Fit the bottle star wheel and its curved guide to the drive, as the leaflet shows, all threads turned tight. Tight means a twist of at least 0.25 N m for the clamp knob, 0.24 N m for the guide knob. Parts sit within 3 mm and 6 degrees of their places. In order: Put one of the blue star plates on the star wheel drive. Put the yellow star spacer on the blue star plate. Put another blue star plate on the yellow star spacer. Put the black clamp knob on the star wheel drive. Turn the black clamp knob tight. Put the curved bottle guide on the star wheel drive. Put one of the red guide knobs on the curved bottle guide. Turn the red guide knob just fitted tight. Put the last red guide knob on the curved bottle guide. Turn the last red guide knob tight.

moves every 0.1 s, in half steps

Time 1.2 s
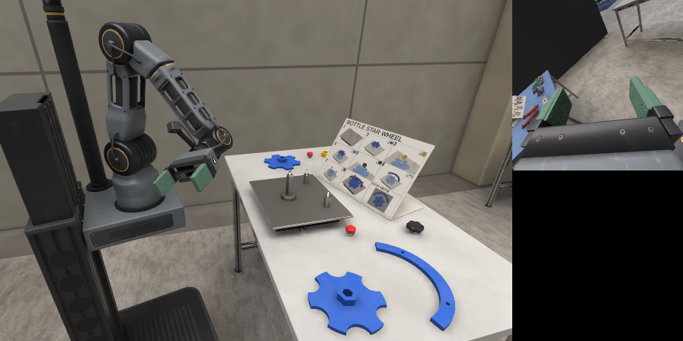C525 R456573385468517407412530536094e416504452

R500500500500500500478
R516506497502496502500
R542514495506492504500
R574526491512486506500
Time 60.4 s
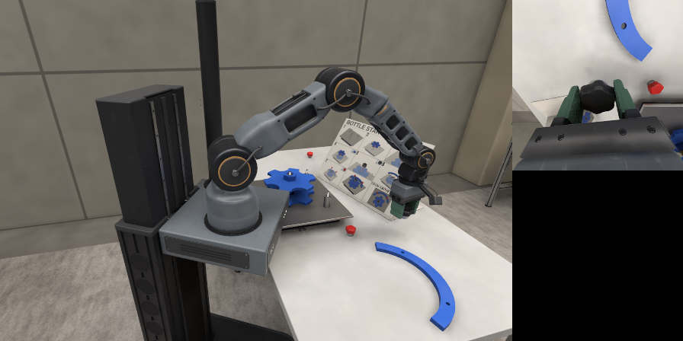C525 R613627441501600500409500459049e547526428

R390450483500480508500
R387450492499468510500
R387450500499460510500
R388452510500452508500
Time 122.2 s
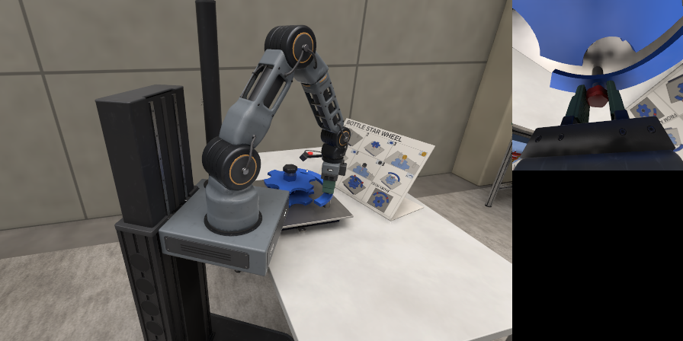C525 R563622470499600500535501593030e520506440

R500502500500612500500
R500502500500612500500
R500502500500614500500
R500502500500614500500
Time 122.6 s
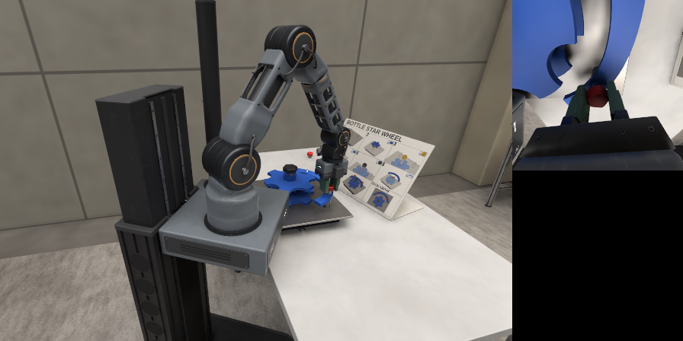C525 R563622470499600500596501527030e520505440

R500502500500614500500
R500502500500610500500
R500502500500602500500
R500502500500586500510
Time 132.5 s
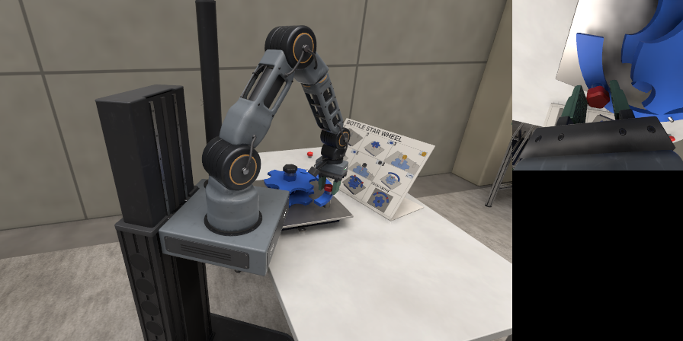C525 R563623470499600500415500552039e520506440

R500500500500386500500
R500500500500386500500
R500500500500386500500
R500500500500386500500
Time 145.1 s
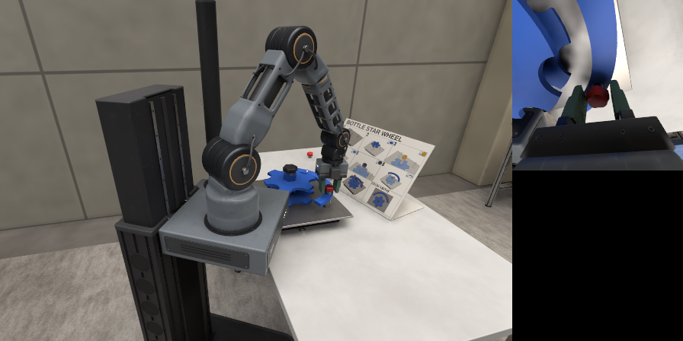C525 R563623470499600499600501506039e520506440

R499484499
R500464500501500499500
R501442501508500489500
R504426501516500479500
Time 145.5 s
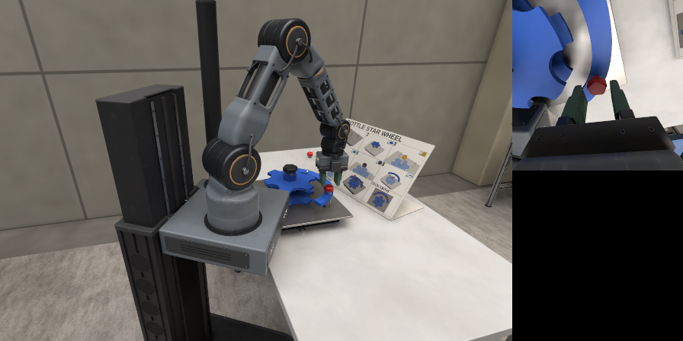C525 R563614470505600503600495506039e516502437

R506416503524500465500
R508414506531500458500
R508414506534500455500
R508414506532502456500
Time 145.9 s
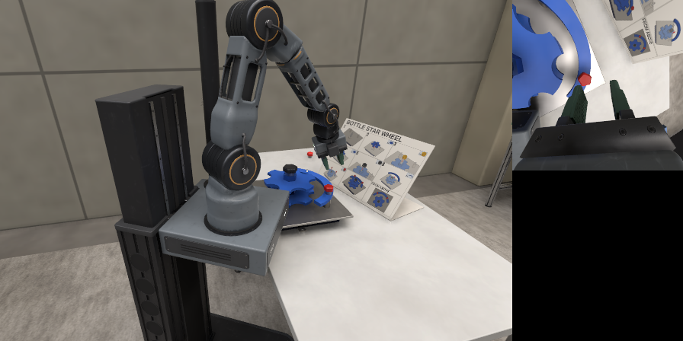C525 R565596471535590525593464501039e498494424

R507422504527500462500
R504436504520500472500
R504462501510500484500
hold
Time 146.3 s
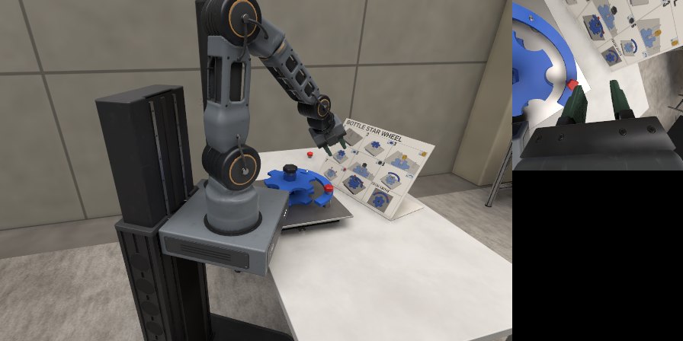C525 R566584472550579535585448496039e486492416

hold
hold
B499500500
B491500500
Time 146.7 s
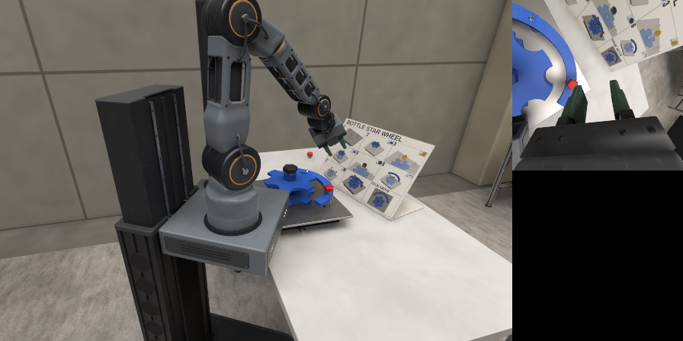C525 R565585472550579535585448496039e486492416

B476500500
B460500500
B450500500
R497498500 B449500500
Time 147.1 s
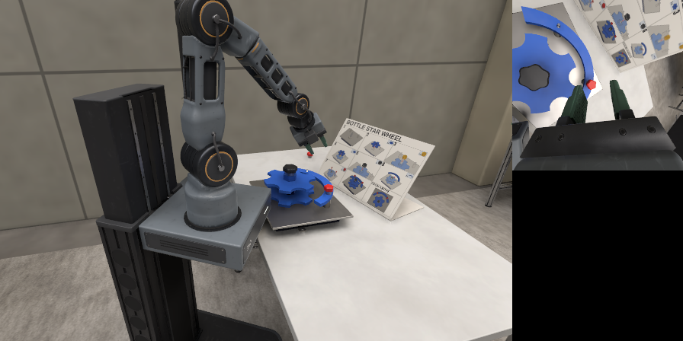C525 R551584476550579535585448496039e472492421

B454500500
B465500500
B481500500
B495500502
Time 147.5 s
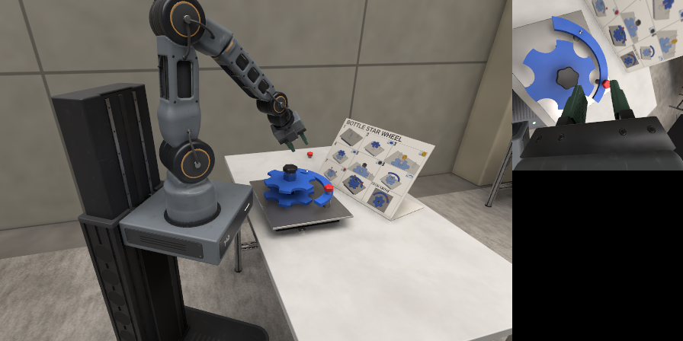C525 R536584481550579535585448496039e458492425

B501500508
B501500515
B500500524
R499500501 B500500531
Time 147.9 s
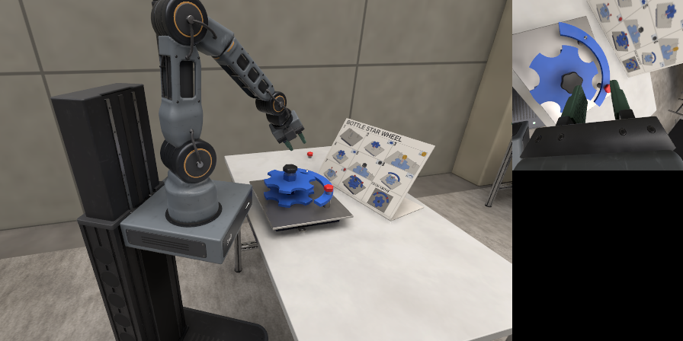C525 R534584485548579537585448501039e458492425

B500500538
B500500544
B500500550
B500500556
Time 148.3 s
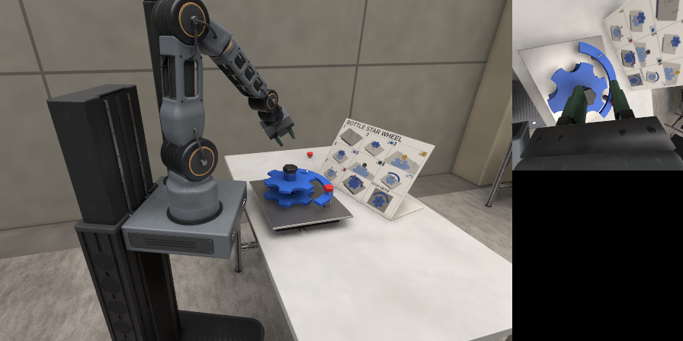C525 R527584496544579542585448510039e458492428

R500500500 B500500561
B500500566
B500500571
B500500575
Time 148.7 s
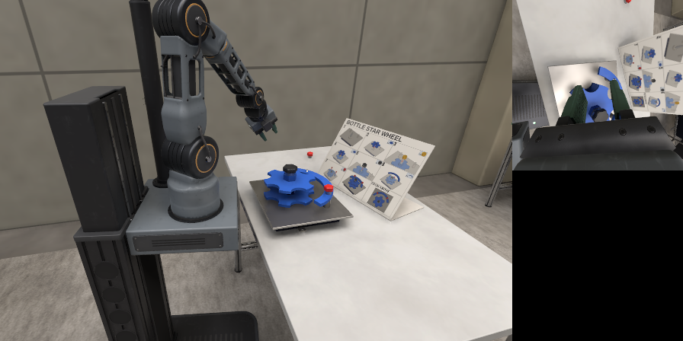C525 R510585513533579551580448529039e458492431

R498500501 B500500578
B500500581
B500500584
B500500586
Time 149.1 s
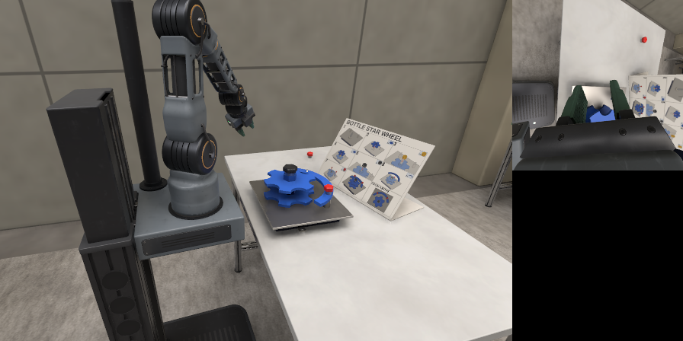C525 R487585527520579557571448547039e456492435

B500500586
B500500586
B500500586
B500500585
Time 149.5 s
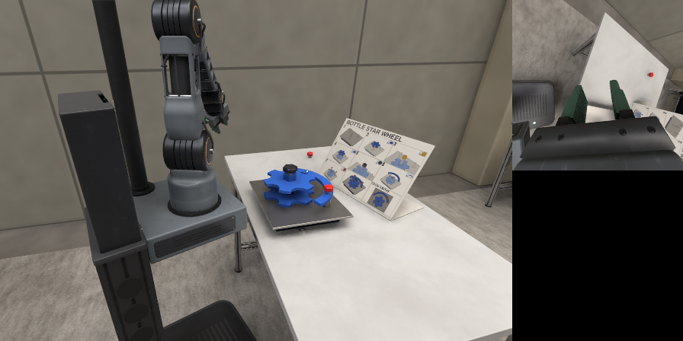C525 R463585535507579560559448562039e454492439

B500500583
B500500581
B500500579
B500500575
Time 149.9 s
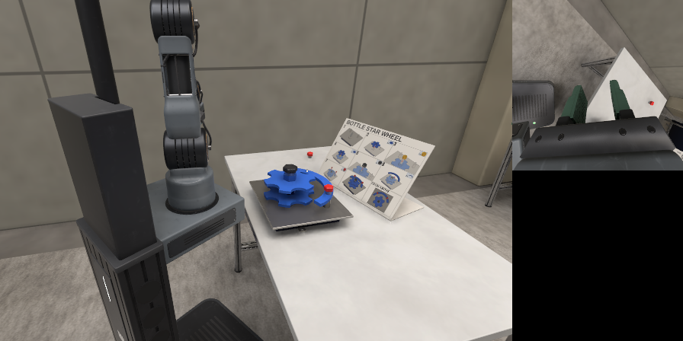C525 R434585537490579560540448575039e451492441

B500500570
B500500566
B500500560
B500500555
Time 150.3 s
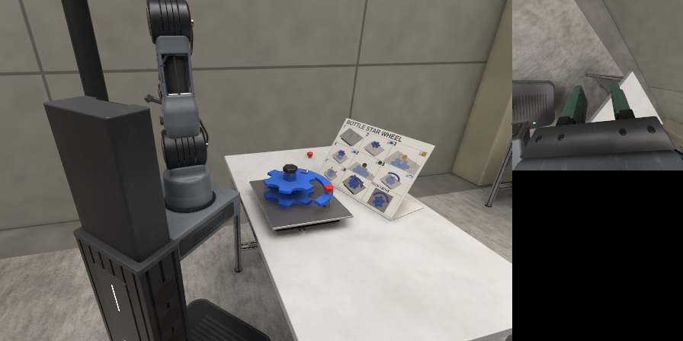C525 R413585534479579557525448582039e448492443

R502500501 B500500549
B500500543
B500500535
B500500528
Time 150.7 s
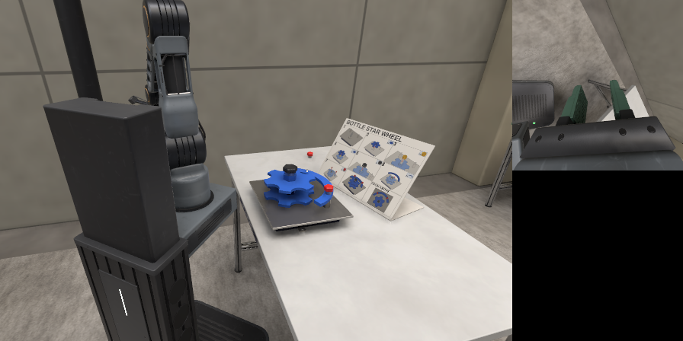C525 R401585530473579554515448584039e446492444

B500500522
B500500515
R503500500
hold
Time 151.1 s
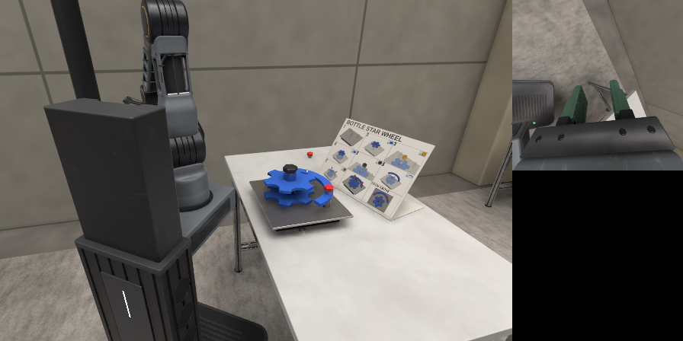C525 R397585528471579553512448585039e445492444

hold
hold
B500500500
B504500501
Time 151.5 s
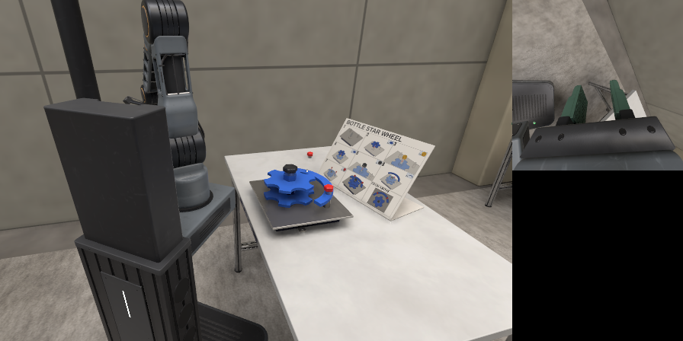C525 R397585528471579553512448585039e445492444

B514500504
B527500507
B539500511
B549501514
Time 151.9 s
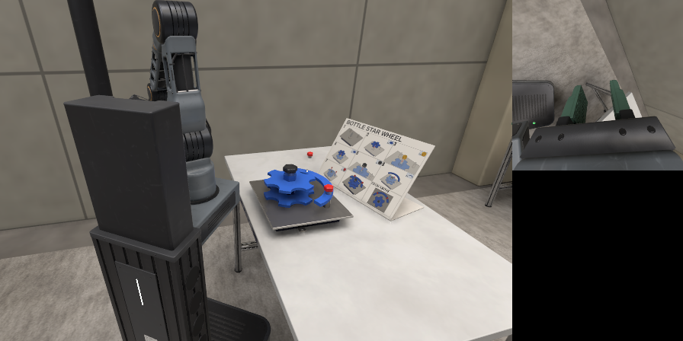C525 R400585539469579553510448585039e448492454

B557501516
B562501516
B565501516
B565501518
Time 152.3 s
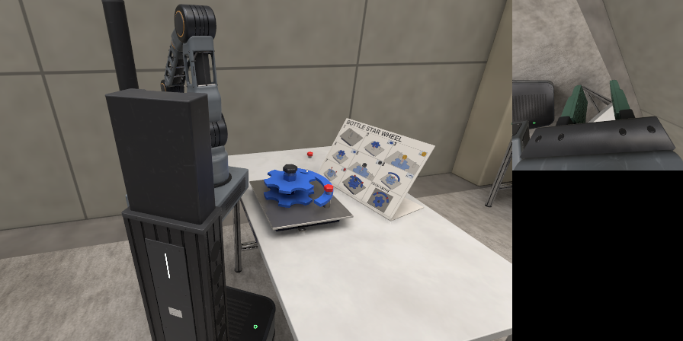C525 R404585562467579551506448585039e456492478

B562501517
B556501515
B548501512
B538500509
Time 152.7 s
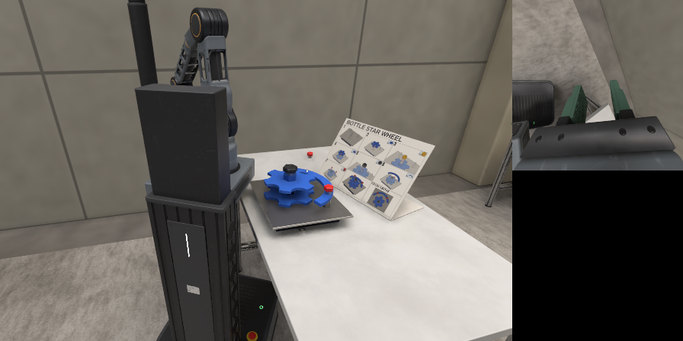C525 R406585581464579549502448585039e463492501

B526500506
B512500503
hold
hold
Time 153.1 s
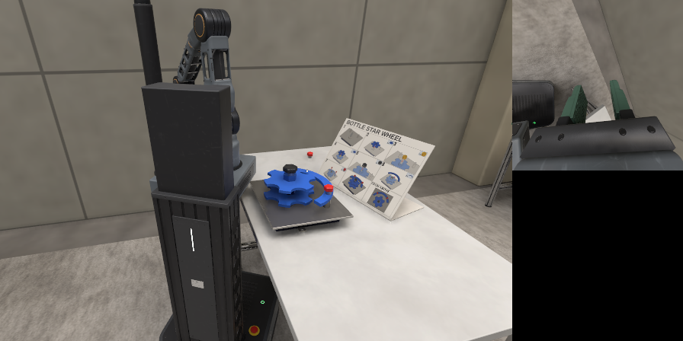C525 R407585585464579549501448585039e465492508

hold
hold
hold
R527506505499502496517
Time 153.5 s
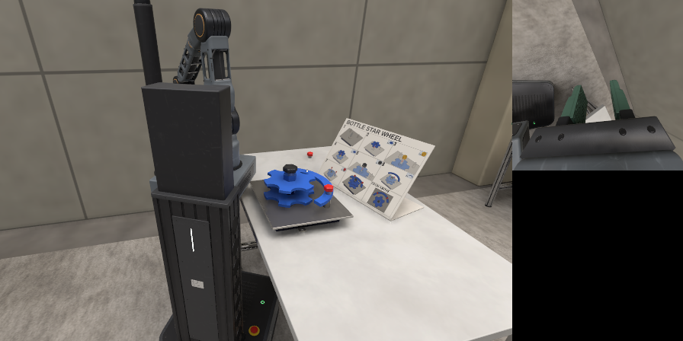C525 R407585585464580549501448585039e465492508

R559512513499506490500
R590518519498510483500
R610520522493510479500
R621524526491510476500
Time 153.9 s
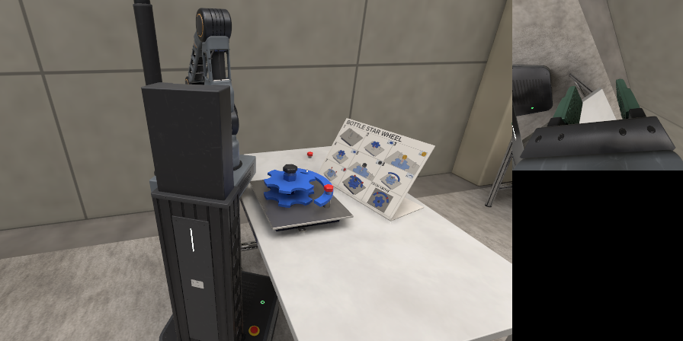C525 R424588588476584548501450587056e466492506

R627524526489510474500
R627526523488508476500
R627524523485506476500
R625526524481502477500
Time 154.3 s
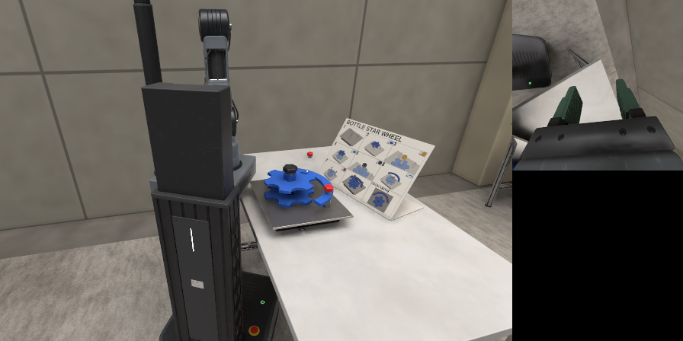C525 R453594593494592539497460592056e466492510

R624526523479500478500
R623526521479498481500
R623524521478496485500
R623524521478492488500
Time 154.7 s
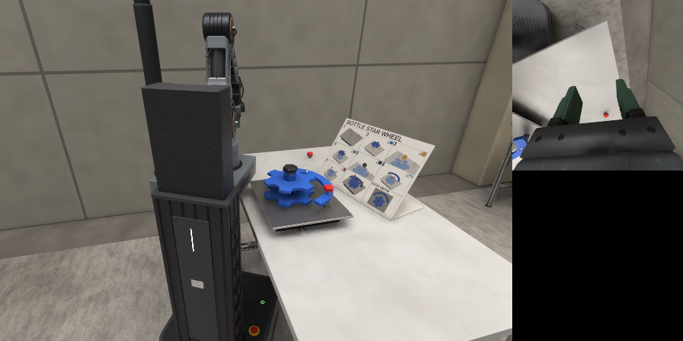C525 R479599598504597524491476597056e468494521

R623526521478490491500
R620526521479486492500
R618526523482484495500
R618528523483482497500
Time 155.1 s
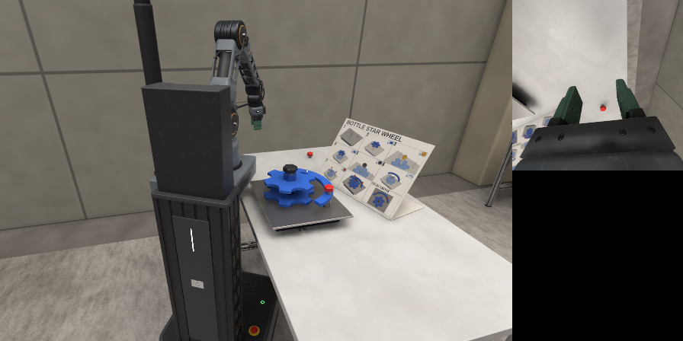C525 R501604601505599512481489598056e477499535

R620528521486482500500
R618530523487480501500
R618530523489478503500
R617532524490476501500
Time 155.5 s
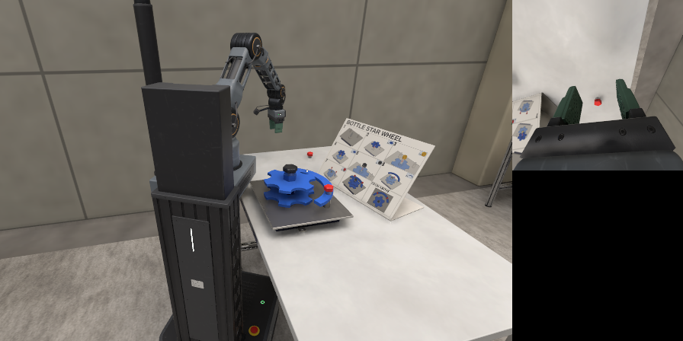C525 R526610606502600502467498594056e491508547

R617534524493478501500
R614538524496478501500
R614542524500478500500
R611548524501478499500
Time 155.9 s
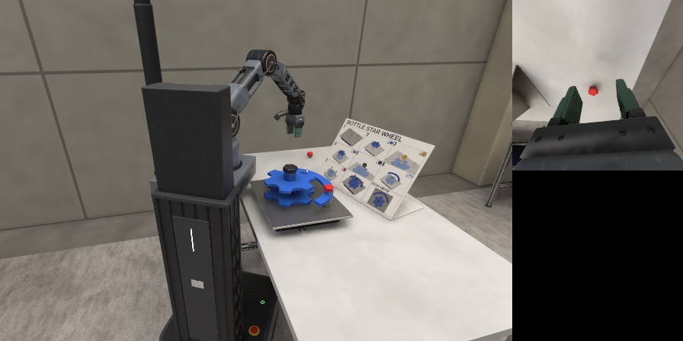C525 R553619611500600499450500587056e505523554

R608554524501478499500
R598566522501480499500
R582576519501482499500
R549576511501486499500
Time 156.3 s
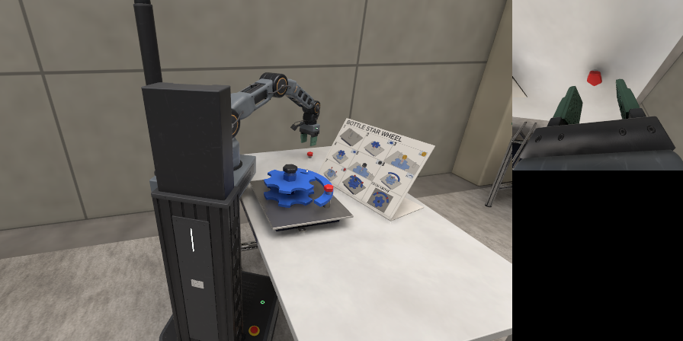C525 R572634615500600500438500579056e518545559

R521564505501492499500
R507538502
R501516501499498499500
hold
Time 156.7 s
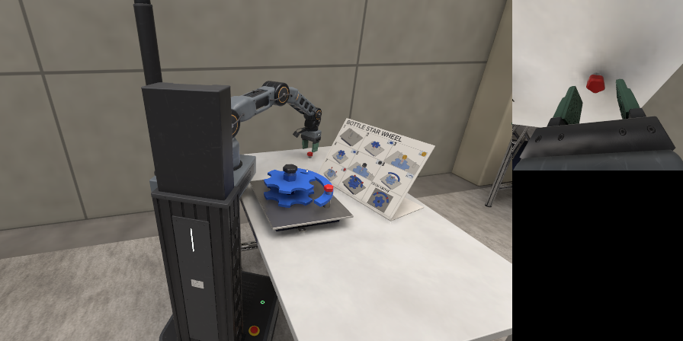C525 R573641615500600499436501577056e520554560

R499502501500500500500
R500500500
hold
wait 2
R504508499
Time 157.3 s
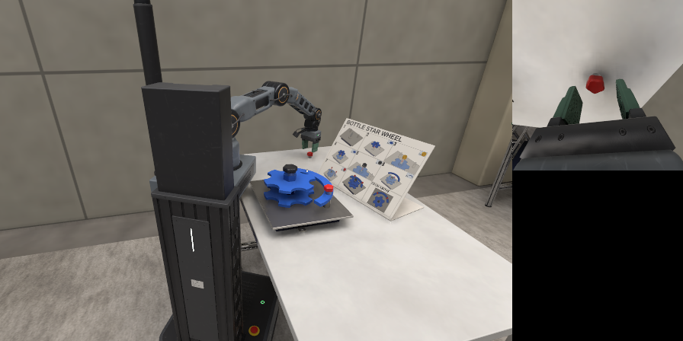C525 R573641615500600500436500577056e520554560

R507518496500502500490
R506528497
R504532499500500500481
R501530499500500500500
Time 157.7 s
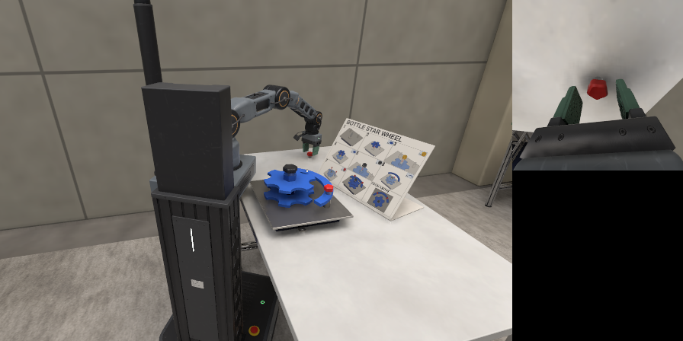C525 R574645615500600500437500578056e521559561

R500524500
R500514500
R500506500
R500500500
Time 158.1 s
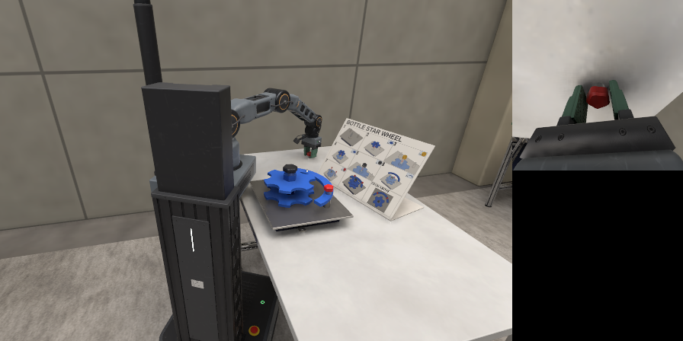C525 R575650615500600500437500578037e521562561

R500498500500500500486
hold
hold
hold
hold
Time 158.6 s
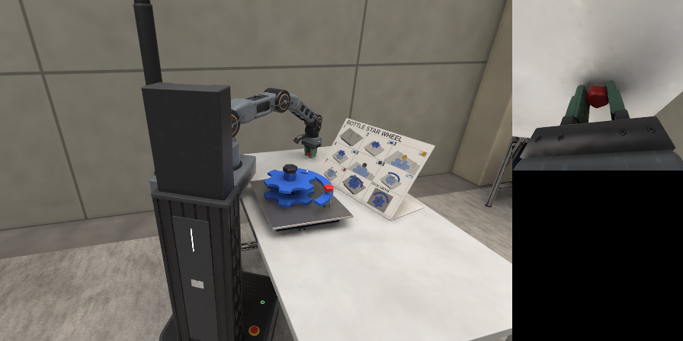C525 R575649615500600500437500578030e521562561

hold
hold
hold
R500478500500500500490
R499454496500496500500
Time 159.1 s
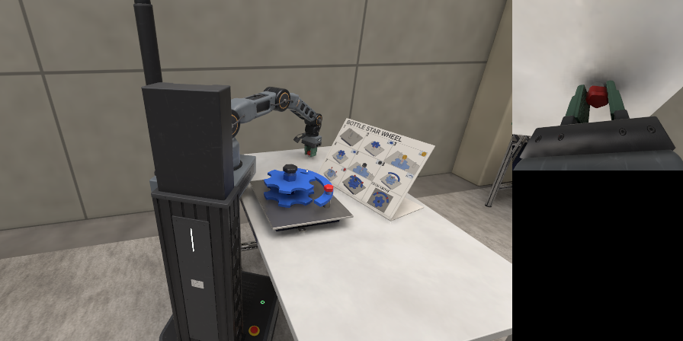C525 R575646615500600500437500578030e521560561

R493430479500480500500
R488420456499460501500
R485418429496444504500
R480426406494432506500
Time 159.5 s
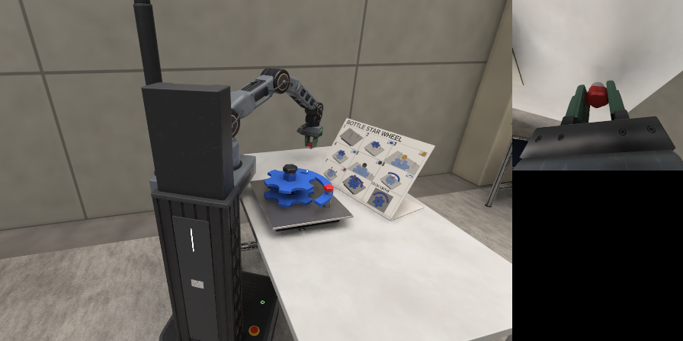C525 R572632606499600499419500559030e519541555

R476434393497422506500
R474440392498416504500
R476446390498414504500
R476452390500412503500
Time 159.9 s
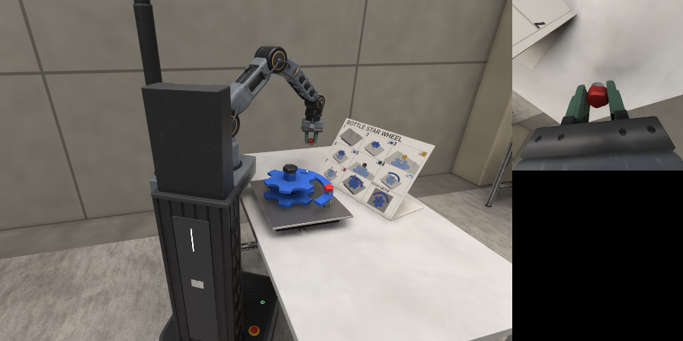C525 R566618581497600498400497495030e514520542

R476456390501412501500
R477458392501412499500
R477462392502414496500
R476464390502416496500
